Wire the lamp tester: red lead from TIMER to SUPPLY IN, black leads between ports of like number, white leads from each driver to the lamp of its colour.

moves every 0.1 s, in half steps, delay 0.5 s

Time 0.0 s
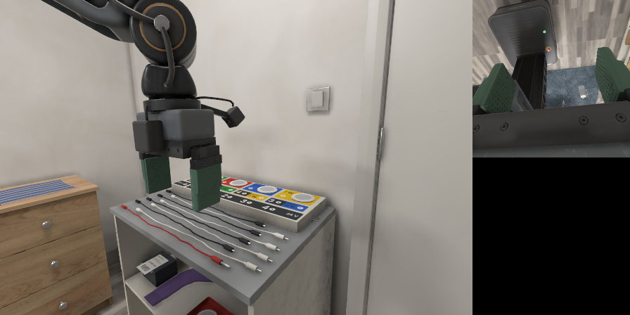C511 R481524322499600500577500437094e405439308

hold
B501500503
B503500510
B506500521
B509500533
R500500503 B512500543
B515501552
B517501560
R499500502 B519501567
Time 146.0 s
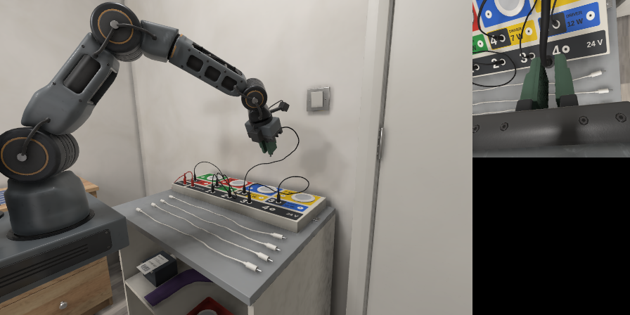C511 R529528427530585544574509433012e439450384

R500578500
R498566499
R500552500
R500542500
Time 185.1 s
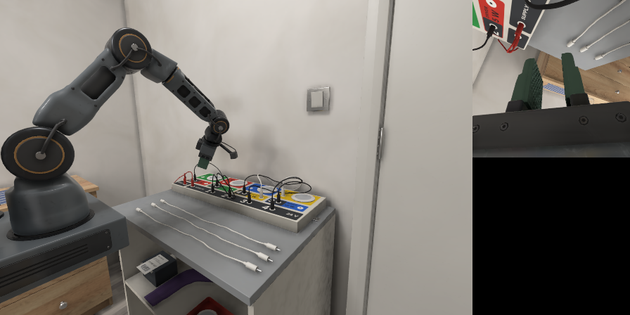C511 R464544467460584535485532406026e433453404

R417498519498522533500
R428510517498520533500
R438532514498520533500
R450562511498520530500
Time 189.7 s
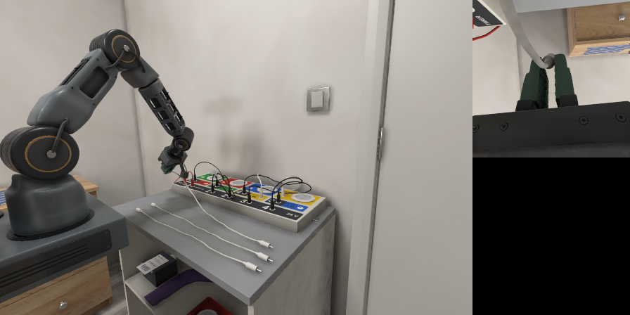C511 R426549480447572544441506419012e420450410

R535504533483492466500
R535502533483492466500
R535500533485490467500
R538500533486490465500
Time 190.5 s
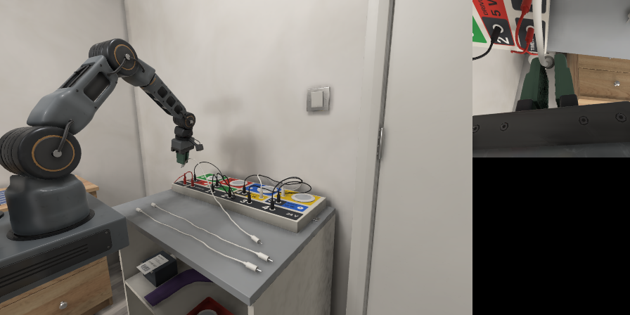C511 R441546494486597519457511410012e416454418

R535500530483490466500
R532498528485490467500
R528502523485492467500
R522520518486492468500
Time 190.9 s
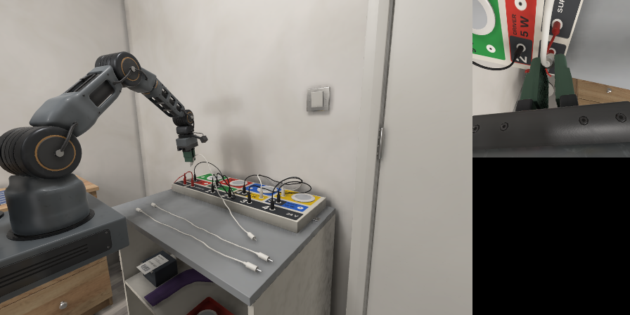C511 R449546501510599507466510406012e415461426

R517546515487492473500
R511574508491494481500
R506590505
R503580502500500497500
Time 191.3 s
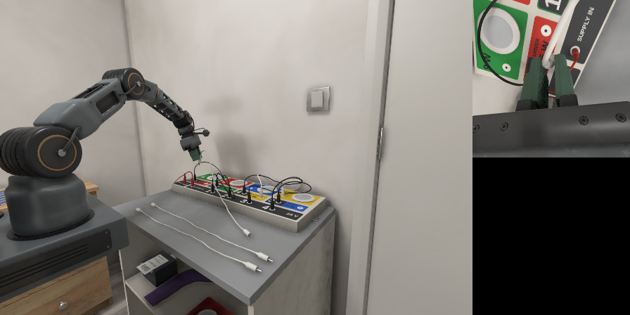C511 R456546507533594496475505403012e414470433

R500558500
R500530500
hold
hold
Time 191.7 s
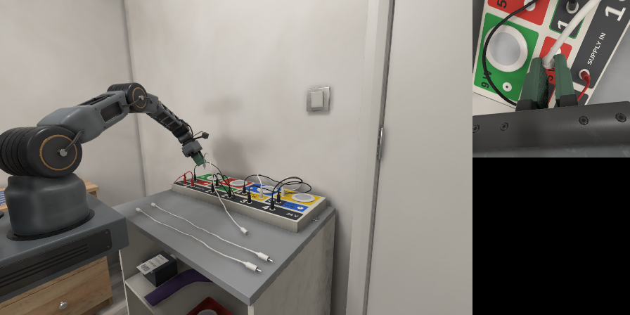C511 R460555510551585490480501402012e413480440

hold
hold
R500504497498500499500
R500506497497500498500
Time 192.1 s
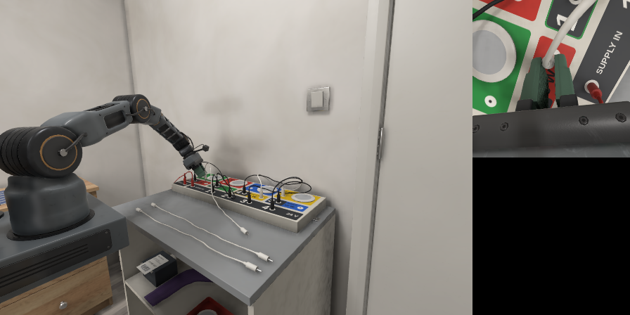C511 R460568511552585490481501402012e414488442

R501510498
R500510500
R500512500
R500514500
R500518500
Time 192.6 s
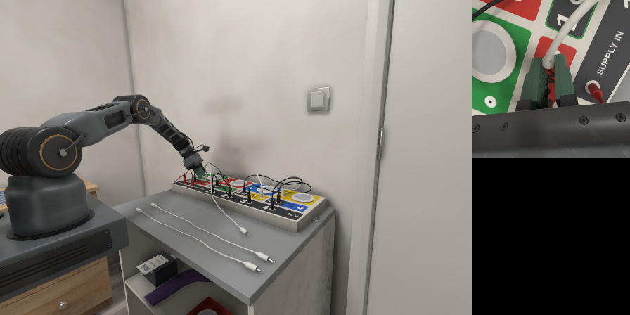C511 R460568511552585490481500402012e414488442

R500522500
R500528500
R500530500
R501534498
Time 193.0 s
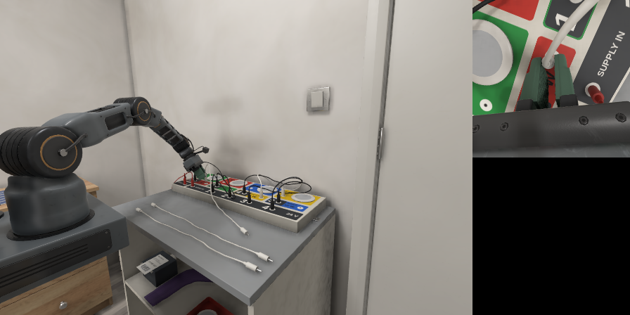C511 R460570511553584489480499402012e414490443

R501538498
hold
R498530499
hold
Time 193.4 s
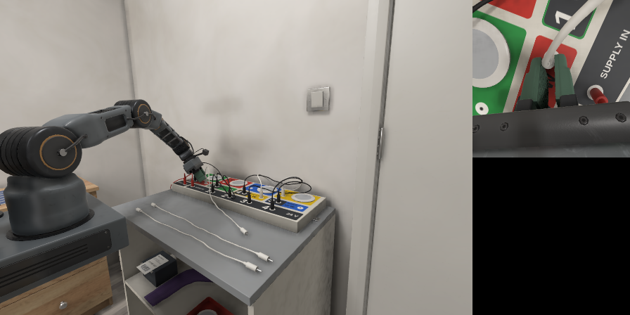C511 R460573511554584489480500402012e413492444

hold
R498512499
R498500499
R498496499
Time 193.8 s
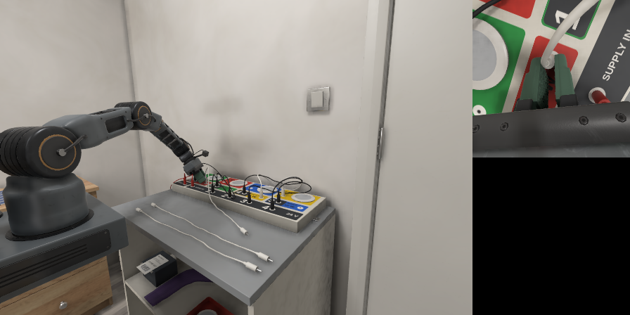C511 R460574511555583489480500402012e414494444

hold
R498496499
hold
R498496499500500500510
hold
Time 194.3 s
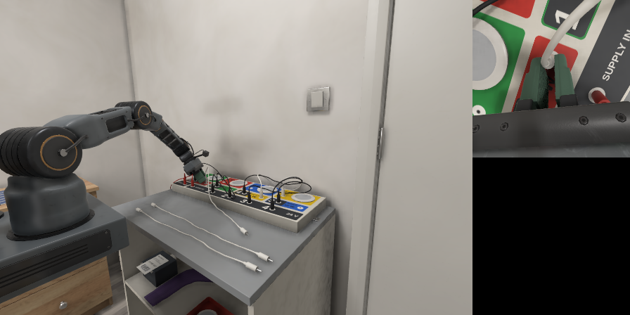C511 R460574511554584489480500402012e414493444

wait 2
R500498500
hold
R500498500
R492482501
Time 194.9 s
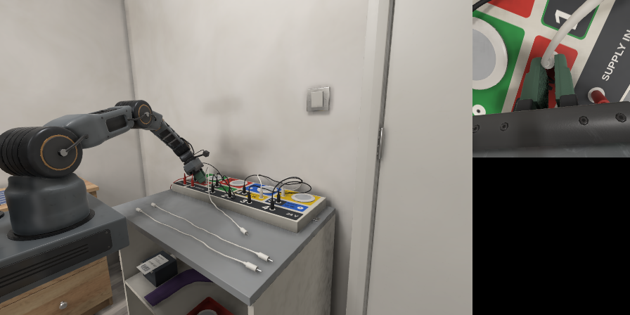C511 R460574511553584489481500402012e414492444

R480460503
R472432505499498502500
R472414505496496502500
R483408500494494505500
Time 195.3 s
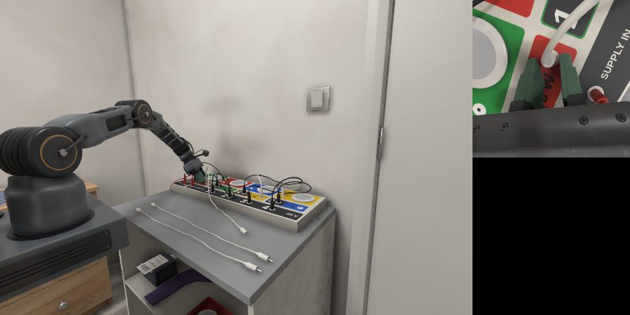C511 R460574510553584489481500402022e414492444

R495416494490490507500
R505432486486484509500
R508448479482480514500
R511472471478478516500
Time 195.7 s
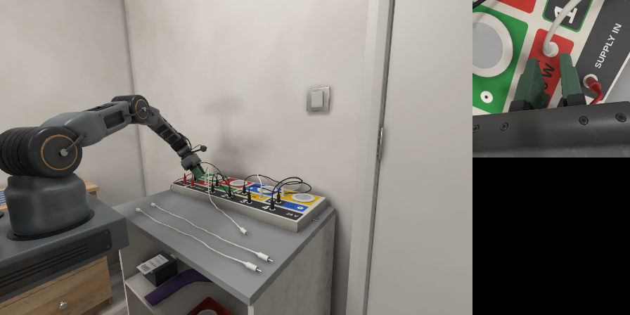C511 R457566511553584489481499402022e412487442

R515490466477476515500
R519500460476476517500
R521500454477476518500
R524500446477476518500
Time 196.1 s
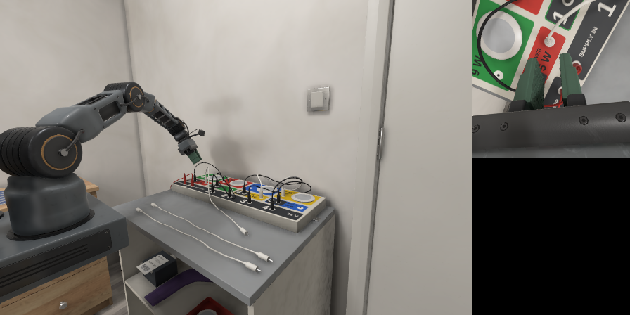C511 R455548510550586487489492401022e411477439

R526502440476474517504
R528500437476474517500
R531500433476476517500
R534500433477476518500
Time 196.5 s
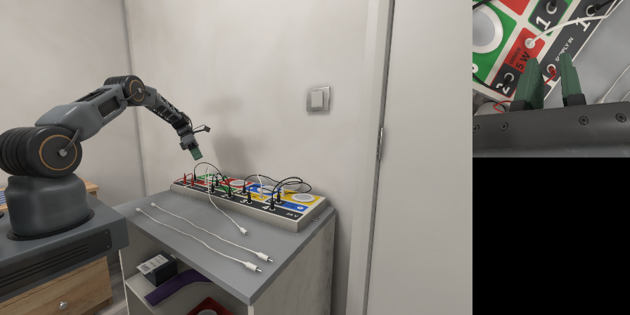C511 R458545503542589481508475403022e413473436

R532500435477474518500
R530500435476474517500
R531498433476476517500
R532498432476476517500
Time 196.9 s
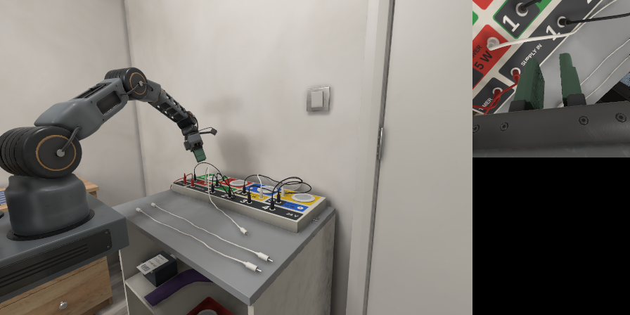C511 R463545491534590473529462412022e417468431

R532498432476476517500
R531500433477474515500
R532500435477474518500
R532498435477476518500
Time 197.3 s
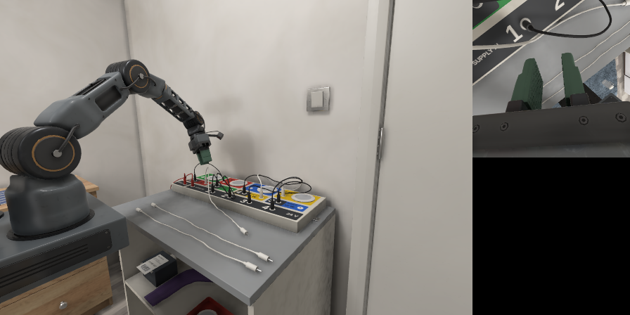C511 R470545477529588463550453427026e421465426

R534498433476476517500
R531498433476474517500
R531498433476474517500
R532498435477476515500
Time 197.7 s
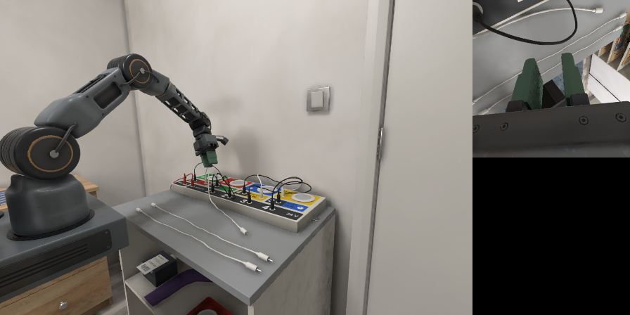C511 R476544463526584453568450446026e425462422

R532498435477476515500
R532498435477474518500
R534498433477474518500
R535498434476476517500
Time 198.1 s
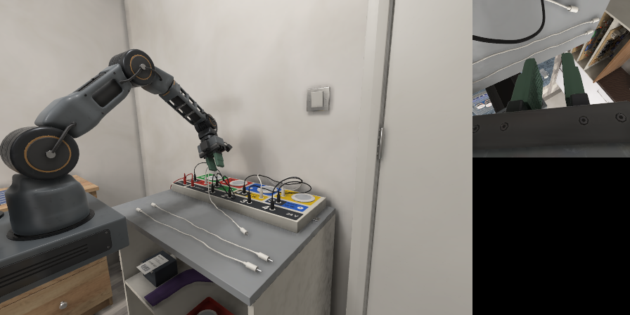C511 R483544449524579444582452469026e428461418

R533498437476476517500
R532498439476474517500
R529496442477474515500
R525498449477476515500
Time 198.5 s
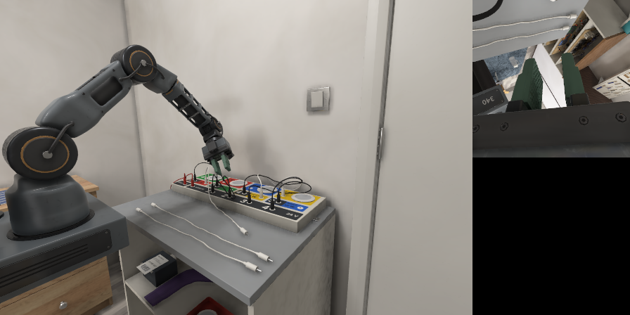C511 R490544435526572435591460492026e431459414

R523504458476476517500
R520526462478476516500
R518552468479478515500
R513580475483482513500
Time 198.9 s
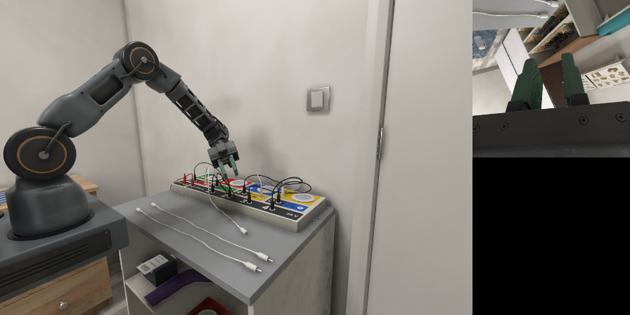C511 R497543421530564429595473516026e435459410

R510600483489486509500
R507606490494492505500
R504600495496496502500
R501576498
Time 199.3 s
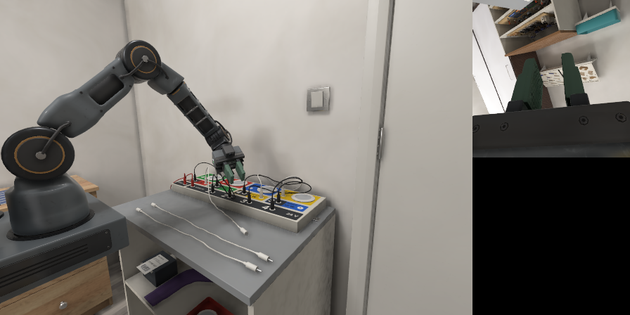C511 R502545411536555425593489536026e438459409

R500548500
R499522502
hold
hold
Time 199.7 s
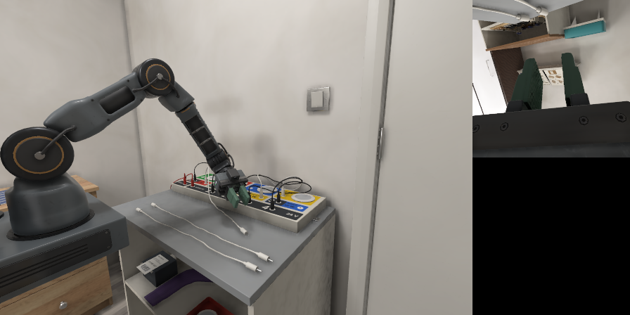C511 R505564407539551423589500546026e445471413

hold
hold
R503506500500500500496
R504514501
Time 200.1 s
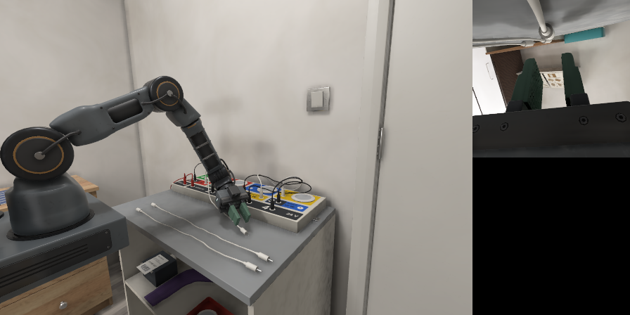C511 R505576407540550423589500546026e449480416

R504524501
R503528502
R500526500
R500518500
hold
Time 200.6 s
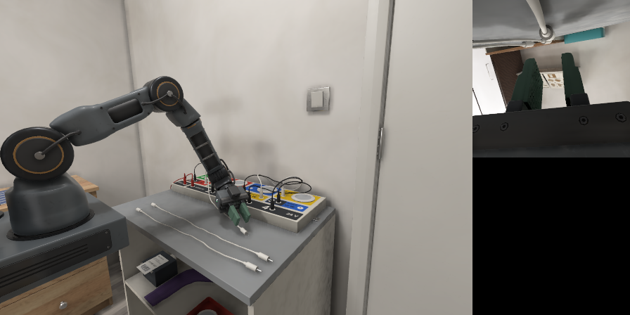C511 R505576407540550423589500546026e449480416

hold
R500500500500500500478
hold
hold
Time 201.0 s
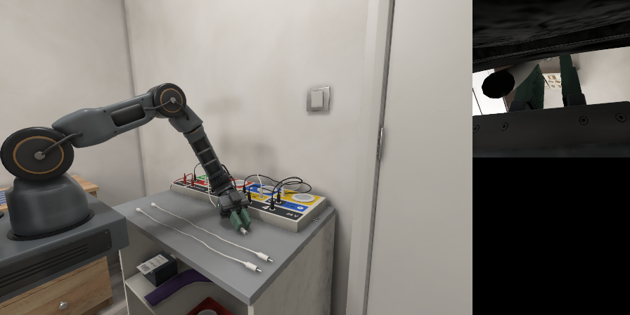C511 R505582407540550423589500546022e450485417

hold
hold
hold
hold
hold
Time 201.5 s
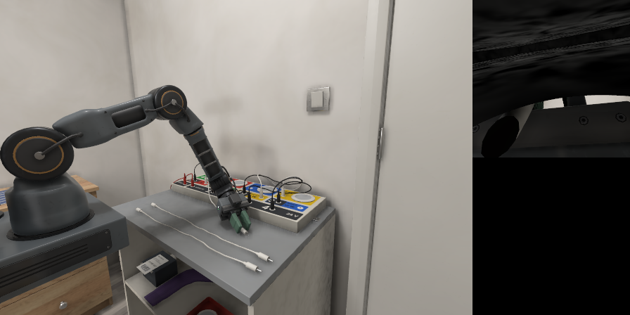C511 R505583407540550423589500546022e451485417

R500482500
R500460500
R499436502
R499426504
R498438513506504499500
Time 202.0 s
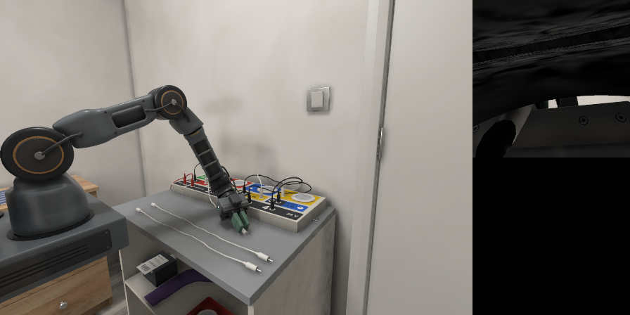C511 R505583407540550423589500546012e451485417

R495458521511508498500
R492466531520512497500
R490462542525514496500
R486456554528516495500
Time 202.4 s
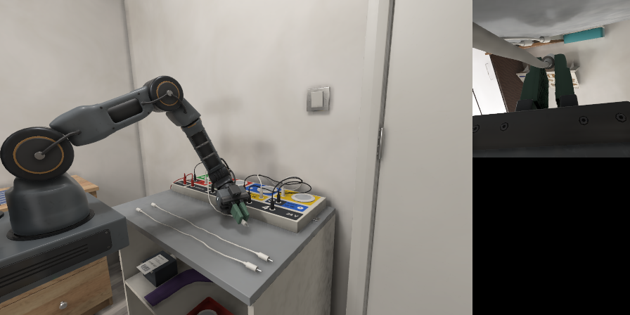C511 R505573408540550423589500546012e449479416

R485450565528516495500
R482440576530518497500
R481434580531518495500
R482430583531518495500
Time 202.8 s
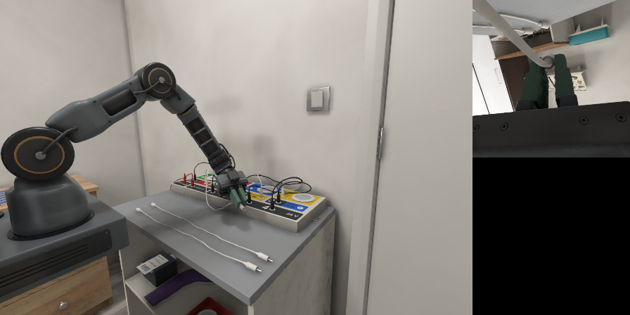C511 R504564413536558427591494540012e445471414

R481428585531518495500
R481426585530516497500
R481426585530516497500
R481426585531518495500
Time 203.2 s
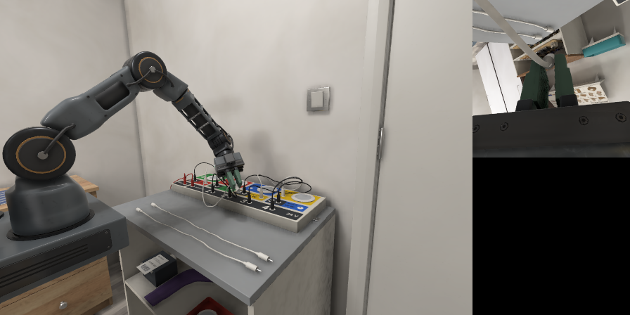C511 R500552427530571436595484526012e439464413

R481426585531518495500
R481426585531518495500
R481428585530518497500
R482432586530518497500
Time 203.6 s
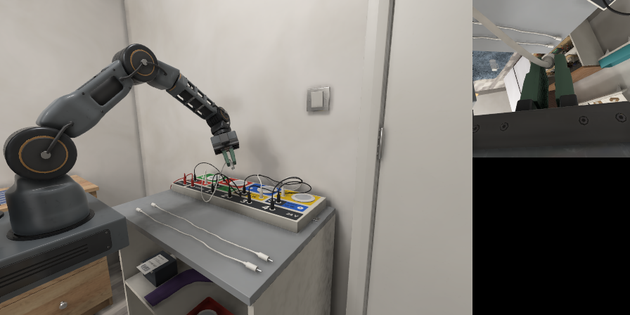C511 R496537445525583450597476510012e433459413

R482436586531516495500
R482444586531516495500
R482450586531518495500
R484464584531518495500
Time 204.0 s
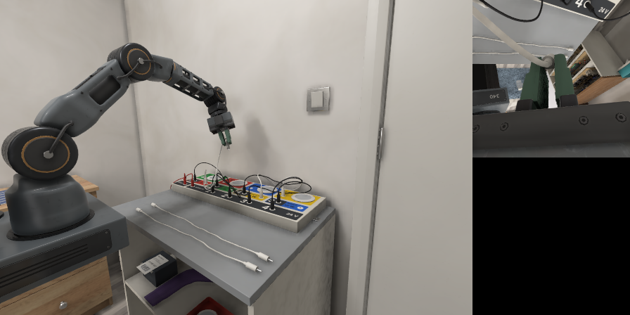C511 R492521463523591466596473491012e429458415

R482476583531516495500
R484494580531516495500
R486516574531518495500
R489540563531518495500
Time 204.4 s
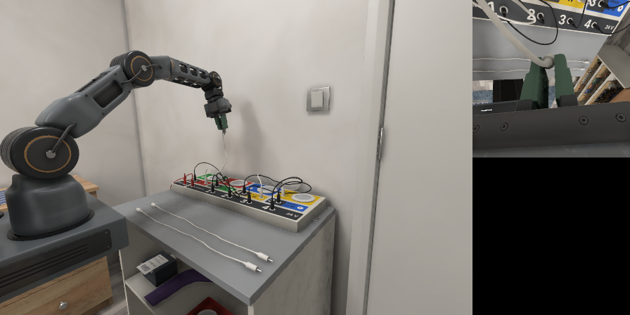C511 R488508481523596483593474473012e428462419

R491558553531516495500
R494574543531516495500
R497588532531518495500
R499598519531518495500
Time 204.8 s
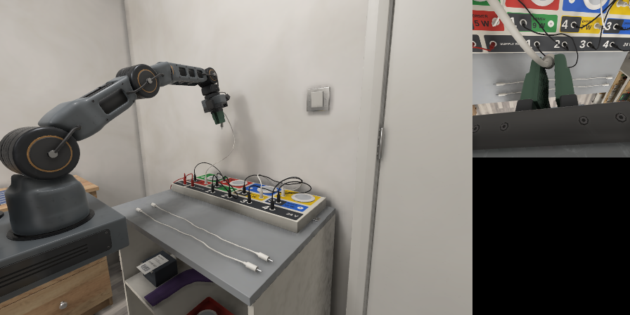C511 R485505499525597502587478456012e428469426

R500600510530516497500
R502602504527514497500
R502602501522512496500
R501602498515508496500
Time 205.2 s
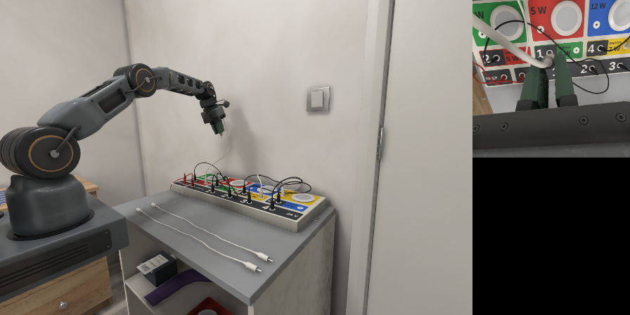C511 R483518509530593519580486441012e426468427

R501598498510506497500
R500590500
R500578500
R500562500
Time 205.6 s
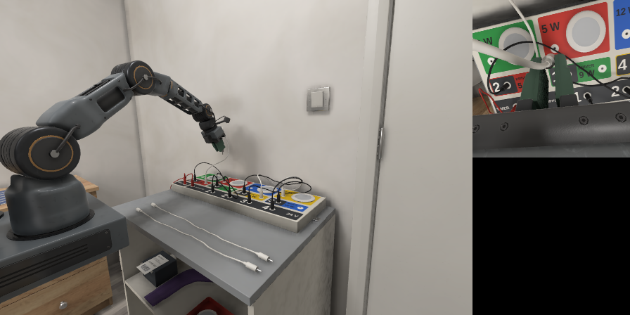C511 R483539512536587534572497431012e425466426

R501548498
R500532497
R498518499
R500508500
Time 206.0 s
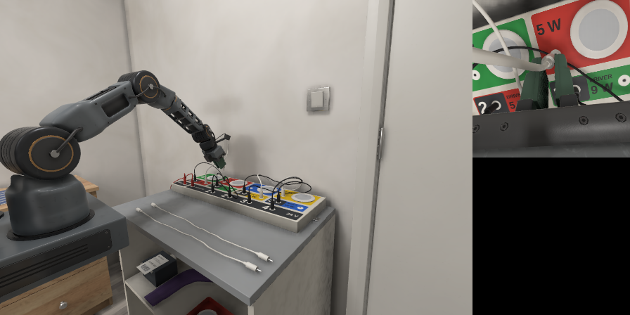C511 R483559512538584537569500428012e427472429

hold
hold
hold
hold
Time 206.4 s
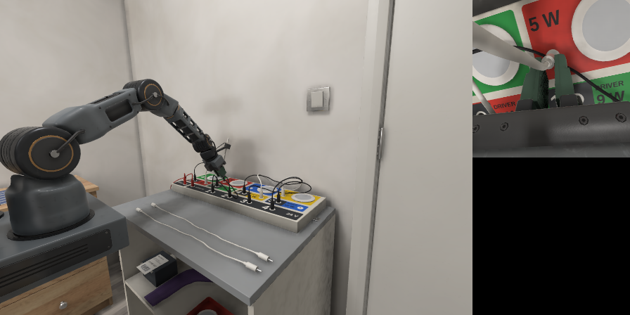C511 R483568512538584537569500428012e429478432

hold
hold
R500498500
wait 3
R504500501
R509500501
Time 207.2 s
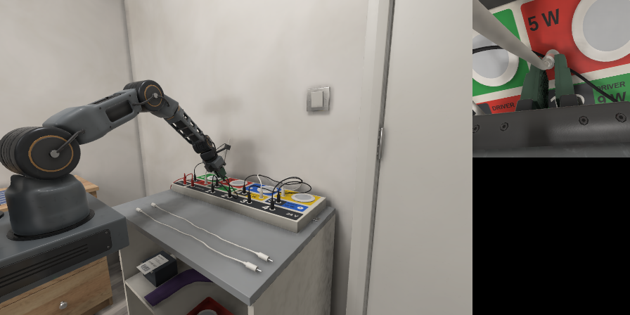C511 R483568512538584537569500428012e429479432

R507504500
R504510501
R502512501
R500510500
R496506499
